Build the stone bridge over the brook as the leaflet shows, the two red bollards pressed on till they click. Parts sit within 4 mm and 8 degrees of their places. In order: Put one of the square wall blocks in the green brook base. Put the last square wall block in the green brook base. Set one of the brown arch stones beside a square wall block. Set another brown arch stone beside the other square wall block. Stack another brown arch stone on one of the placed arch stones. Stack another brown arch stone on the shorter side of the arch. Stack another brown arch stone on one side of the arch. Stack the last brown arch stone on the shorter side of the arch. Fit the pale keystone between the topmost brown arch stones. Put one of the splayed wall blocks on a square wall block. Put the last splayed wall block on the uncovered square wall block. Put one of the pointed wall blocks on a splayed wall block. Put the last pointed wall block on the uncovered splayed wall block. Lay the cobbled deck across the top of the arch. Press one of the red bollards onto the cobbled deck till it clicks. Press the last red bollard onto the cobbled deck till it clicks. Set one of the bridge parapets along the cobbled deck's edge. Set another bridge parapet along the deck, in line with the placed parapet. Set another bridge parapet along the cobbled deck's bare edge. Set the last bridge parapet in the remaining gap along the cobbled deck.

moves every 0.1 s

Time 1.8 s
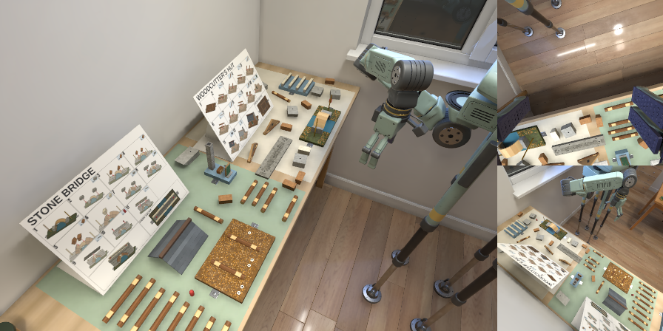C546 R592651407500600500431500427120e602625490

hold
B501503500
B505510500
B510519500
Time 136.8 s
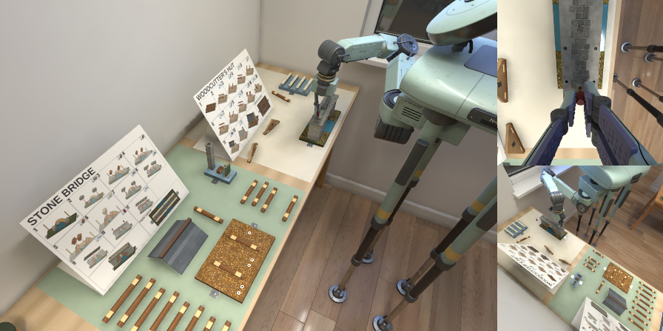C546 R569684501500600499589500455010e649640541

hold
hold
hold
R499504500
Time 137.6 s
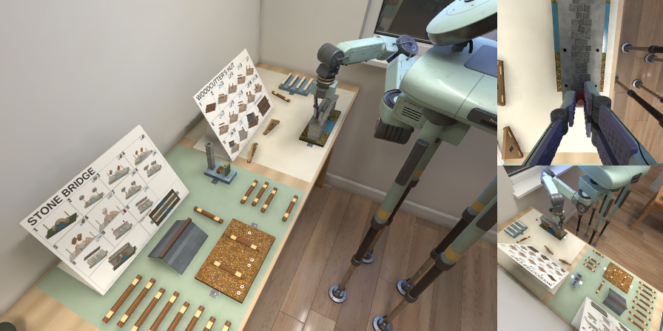C546 R569687501500600500589500455010e649641542

R500509500
R500509500
R500509500
R500513500
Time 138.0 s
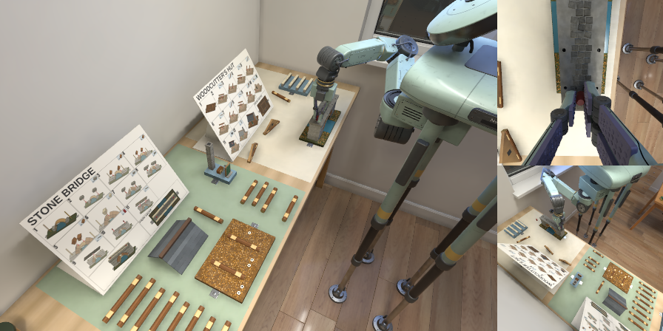C546 R569689501499600500589501455010e649641542

R500516501
hold
hold
hold
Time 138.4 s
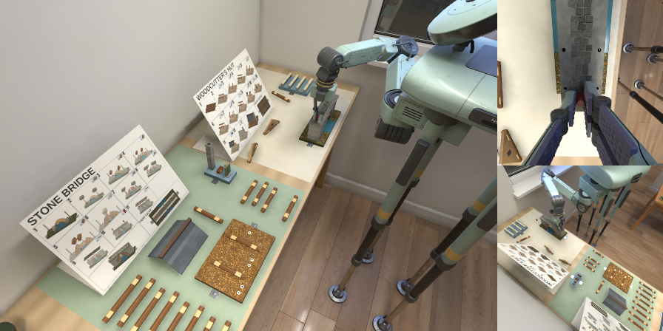C546 R569690501499600500589501455010e649642542

hold
R501509500
R501504500
R501501500
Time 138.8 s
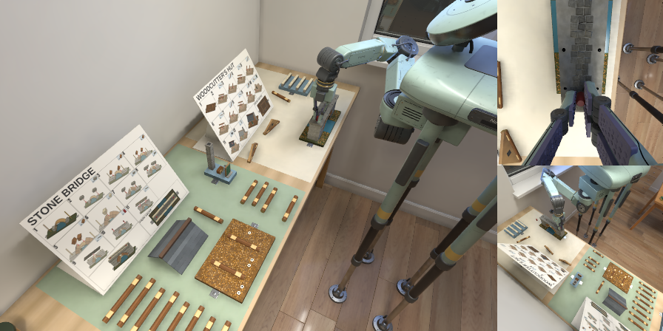C546 R569690501499600500589501455010e649641542

R500499501500500499500
R500498501
hold
hold
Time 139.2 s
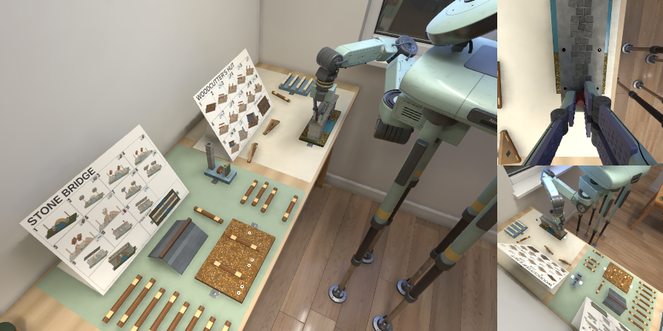C546 R569690501500600500589500455010e649641542

R501498500500500500520
hold
hold
hold
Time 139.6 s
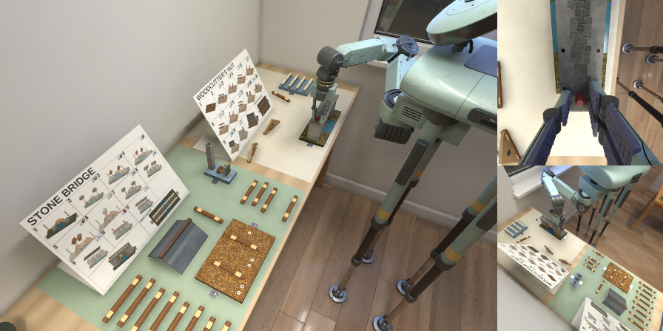C546 R569690501500600500589500455028e650641542

hold
hold
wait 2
R504489509e506503499
R508478519e515499495
